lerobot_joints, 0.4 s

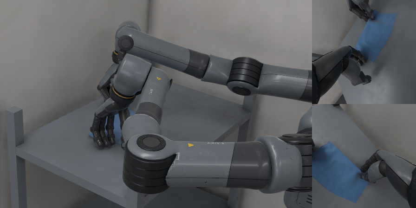R joints 83 8 -28 34 49 -94 16, 700 -24 1226, -46 -2 -89, 85 29 -45, 0, tips 17 38 124, 24 52 125, 6 50 125, -13 48 120. L joints 73 63 -63 111 73 -83 48, 580 142 1225, -25 15 -96, -93 22 28, 45, tips 17 -16 124, 26 -77 124, 6 -77 125, -15 -77 121. Torso joints 842. Camera -128 1101 1912, 48 -77 -43, -83 -55 7
{"right_j1.pos": 83.2, "right_j2.pos": 8.1, "right_j3.pos": -27.7, "right_j4.pos": 33.7, "right_j5.pos": 48.9, "right_j6.pos": -93.8, "right_j7.pos": 16.0, "right_grip.pos": 0, "right_thumb_x.pos": 16.8, "right_thumb_y.pos": 37.8, "right_thumb_z.pos": 124.0, "right_index_x.pos": 23.9, "right_index_y.pos": 52.1, "right_index_z.pos": 125.3, "right_middle_x.pos": 5.6, "right_middle_y.pos": 50.4, "right_middle_z.pos": 125.4, "right_ring_x.pos": -12.6, "right_ring_y.pos": 47.7, "right_ring_z.pos": 120.5, "left_j1.pos": 72.6, "left_j2.pos": 63.1, "left_j3.pos": -62.5, "left_j4.pos": 111.5, "left_j5.pos": 73.4, "left_j6.pos": -82.6, "left_j7.pos": 48.1, "left_grip.pos": 46, "left_thumb_x.pos": 16.5, "left_thumb_y.pos": -16.1, "left_thumb_z.pos": 123.7, "left_index_x.pos": 26.3, "left_index_y.pos": -77.2, "left_index_z.pos": 124.4, "left_middle_x.pos": 5.6, "left_middle_y.pos": -77.0, "left_middle_z.pos": 124.7, "left_ring_x.pos": -15.3, "left_ring_y.pos": -77.4, "left_ring_z.pos": 121.1, "t1.pos": 842.2}

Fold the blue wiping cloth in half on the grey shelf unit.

{"right_j1.pos": 83.6, "right_j2.pos": 8.0, "right_j3.pos": -27.8, "right_j4.pos": 33.1, "right_j5.pos": 49.1, "right_j6.pos": -93.7, "right_j7.pos": 15.8, "right_grip.pos": 0, "right_thumb_x.pos": 18.6, "right_thumb_y.pos": 53.5, "right_thumb_z.pos": 118.6, "right_index_x.pos": 22.9, "right_index_y.pos": 40.4, "right_index_z.pos": 120.5, "right_middle_x.pos": 5.6, "right_middle_y.pos": 45.7, "right_middle_z.pos": 122.5, "right_ring_x.pos": -12.6, "right_ring_y.pos": 47.9, "right_ring_z.pos": 120.5, "left_j1.pos": 73.5, "left_j2.pos": 63.5, "left_j3.pos": -63.4, "left_j4.pos": 111.3, "left_j5.pos": 74.2, "left_j6.pos": -82.2, "left_j7.pos": 48.0, "left_grip.pos": 44, "left_thumb_x.pos": 16.5, "left_thumb_y.pos": -19.6, "left_thumb_z.pos": 123.7, "left_index_x.pos": 26.3, "left_index_y.pos": -75.7, "left_index_z.pos": 124.8, "left_middle_x.pos": 5.6, "left_middle_y.pos": -74.0, "left_middle_z.pos": 124.7, "left_ring_x.pos": -15.3, "left_ring_y.pos": -74.4, "left_ring_z.pos": 121.1, "t1.pos": 841.2}
